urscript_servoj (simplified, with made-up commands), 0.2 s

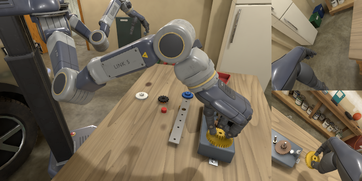R joints 79 72 -41 57 43 -77 1, 430 -722 142, 2 -2 -100, 74 -67 2, 6, tips 15 32 125, 15 62 125, 7 45 63, -10 42 56, -22 42 51. L joints -47 69 51 99 -49 -98 -28, 541 133 187, 0 0 -100, -100 0 0, 96, tips 15 12 123, 21 -106 124, 4 -106 125, -13 -107 122, -28 -104 102. Torso joints 536. Base. Camera 174 -912 429, 25 81 -53, 95 -32 -5
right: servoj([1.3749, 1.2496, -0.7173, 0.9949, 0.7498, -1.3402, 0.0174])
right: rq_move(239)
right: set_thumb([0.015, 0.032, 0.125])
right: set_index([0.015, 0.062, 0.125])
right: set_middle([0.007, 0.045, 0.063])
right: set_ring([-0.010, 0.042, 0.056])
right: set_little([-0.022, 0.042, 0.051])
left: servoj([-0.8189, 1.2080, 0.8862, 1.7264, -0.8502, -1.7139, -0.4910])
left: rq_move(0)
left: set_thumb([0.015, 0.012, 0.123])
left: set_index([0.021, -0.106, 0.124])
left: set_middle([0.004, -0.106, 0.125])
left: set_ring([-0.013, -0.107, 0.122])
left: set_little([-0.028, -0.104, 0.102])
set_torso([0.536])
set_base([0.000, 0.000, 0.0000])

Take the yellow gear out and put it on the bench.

right: servoj([1.4128, 1.1822, -0.7101, 0.9515, 0.7462, -1.2584, -0.0708])
right: rq_move(255)
right: set_thumb([0.016, 0.043, 0.122])
right: set_index([0.017, 0.052, 0.122])
right: set_ring([-0.011, 0.042, 0.056])
left: servoj([-0.8184, 1.2081, 0.8866, 1.7250, -0.8498, -1.7131, -0.4908])
set_base([0.000, 0.000, -0.0001])
